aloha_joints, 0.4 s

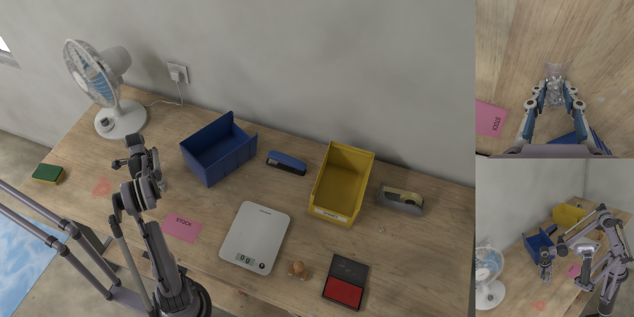R joints -42 24 130 0 90 106, 331 301 20, -1 0 -100, 90 44 0, 30. Camera -204 -298 1156, 53 26 -81, 39 -92 -3
[-0.735, 0.426, 2.277, 0.005, 1.574, 1.845, 0.29]

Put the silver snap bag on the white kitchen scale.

[-0.735, 0.430, 2.284, 0.005, 1.574, 1.845, 0.18]
